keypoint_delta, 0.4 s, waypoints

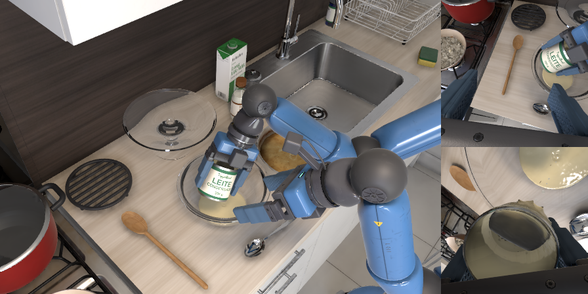R 15 738 601, -38 87 -32, 90 43 8, 78. L 85 573 437, -66 68 32, 57 17 81, 94. Camera 896, 2 71 70, 100 -3 0

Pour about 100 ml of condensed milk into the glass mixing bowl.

R492492484529533542509503553 L500500500
